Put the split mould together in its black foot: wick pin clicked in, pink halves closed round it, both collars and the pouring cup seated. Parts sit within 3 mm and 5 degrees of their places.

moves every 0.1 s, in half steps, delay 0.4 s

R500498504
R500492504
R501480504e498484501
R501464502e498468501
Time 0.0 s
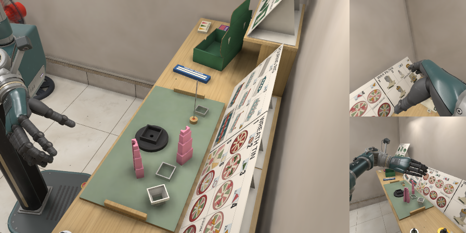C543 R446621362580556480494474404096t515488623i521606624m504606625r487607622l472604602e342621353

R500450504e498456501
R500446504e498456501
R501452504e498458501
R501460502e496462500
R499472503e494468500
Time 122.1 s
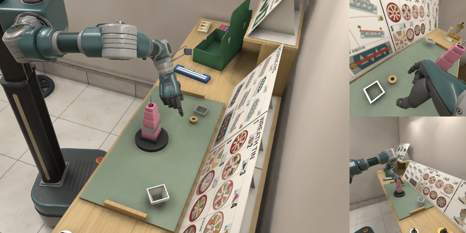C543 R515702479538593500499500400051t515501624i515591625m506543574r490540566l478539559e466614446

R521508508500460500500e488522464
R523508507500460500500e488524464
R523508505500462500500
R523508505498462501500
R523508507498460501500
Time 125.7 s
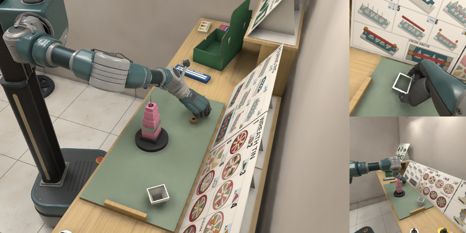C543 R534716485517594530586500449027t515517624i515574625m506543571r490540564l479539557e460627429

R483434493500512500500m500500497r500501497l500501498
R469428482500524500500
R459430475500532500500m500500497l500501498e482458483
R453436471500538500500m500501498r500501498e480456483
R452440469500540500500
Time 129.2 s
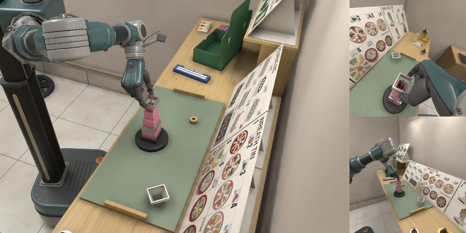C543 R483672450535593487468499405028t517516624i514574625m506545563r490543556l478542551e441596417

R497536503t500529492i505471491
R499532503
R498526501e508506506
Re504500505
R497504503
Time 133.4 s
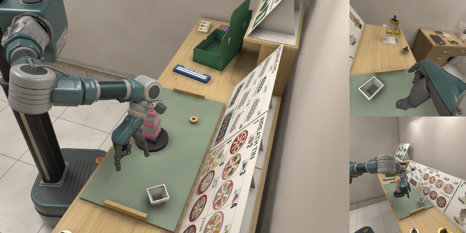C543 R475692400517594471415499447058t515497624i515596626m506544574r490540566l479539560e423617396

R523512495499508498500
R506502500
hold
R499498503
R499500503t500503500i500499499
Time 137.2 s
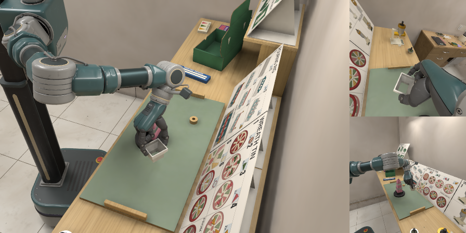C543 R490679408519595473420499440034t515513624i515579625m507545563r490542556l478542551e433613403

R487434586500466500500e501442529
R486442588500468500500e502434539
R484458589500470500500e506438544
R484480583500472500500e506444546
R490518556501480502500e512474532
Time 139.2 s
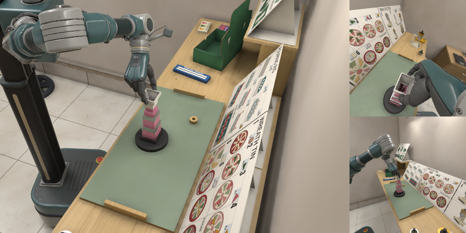C543 R486666449530594487462499407034t515513624i515579625m507545563r490542556l478542551e439592419

hold
hold
Rt500508499i501492499
Rt499500500i500499500
Rt500499500i500501500
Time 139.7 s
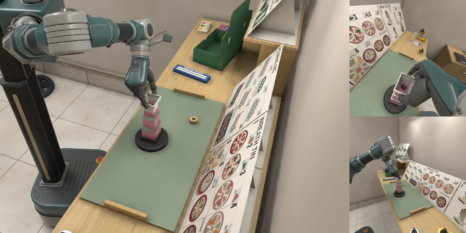C543 R486670449531594486462499407034t515513624i515579625m507545563r490542556l478542551e441593419

Rt500499500i500502500
Rt500498500i500502500
Rt500497500i500502500
Rt500492500i500508500m500499504r500498502l501498502
Rt500488500i500513500m500500506r500498506l500499502
Rt500488500i500513500m500500506l500498505
Rm500500506
Rt501497500m500499505r500500502
Rm500499504r500500502l501500502
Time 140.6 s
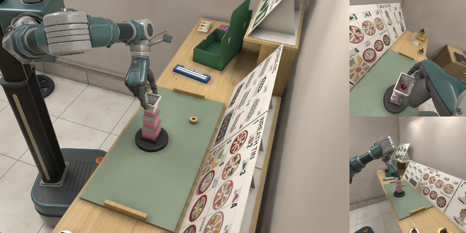C543 R486670449530594487462499407045t514506624i515587626m507544565r490541558l478541552e441594419

Rr500500502
Rr500500502l500500502
R495490504r500500502l500500502
R491474505
R480458510
R469446514
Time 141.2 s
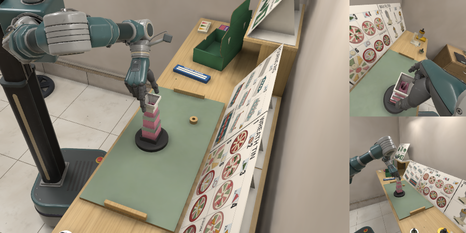C543 R486670449530594487462499407060t515496624i514598626m507544574r490540564l479540557e441593419

R454440519
R441440525e470466497
R431446528e469462501
R429452529e464452512
R438460524e462452514
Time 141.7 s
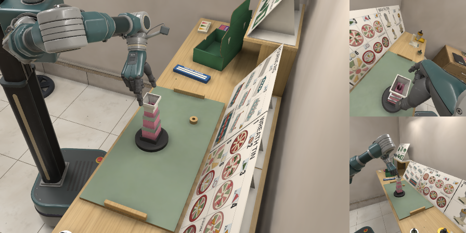C543 R482663451531594487462499407060t515496624i514598626m507544574r490540566l478539559e438590418

R454470519e470464512
R471482514
R487492506
hold
hold
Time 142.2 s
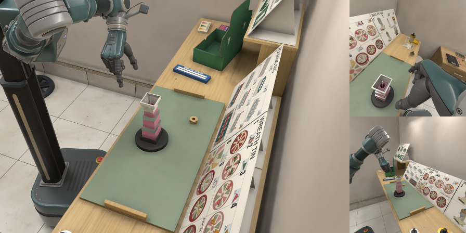C543 R467649457531594487463499407060t515496624i514598626m507544574r490540566l478539559e429579420

hold
hold
hold
hold
hold
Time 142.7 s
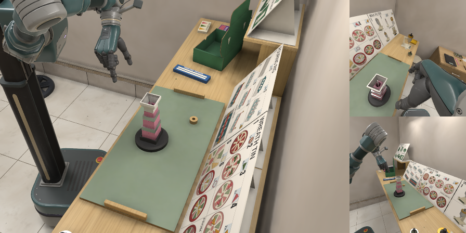C543 R464647458531594487463499407060t515496624i514598626m507544574r490540566l478539559e427577421

hold
hold
hold
hold
hold
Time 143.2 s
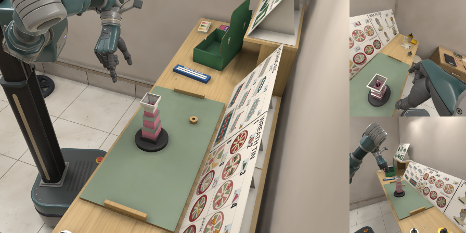C543 R464647459531594487463499407060t515496624i514598626m507544574r490540566l478539559e427577421

hold
hold
hold
hold
hold
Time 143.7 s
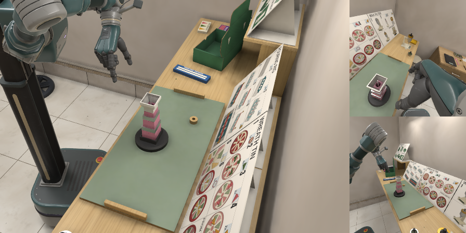C543 R464647459531594487463499407060t515496624i514598626m507544574r490540566l478539559e427577421

done
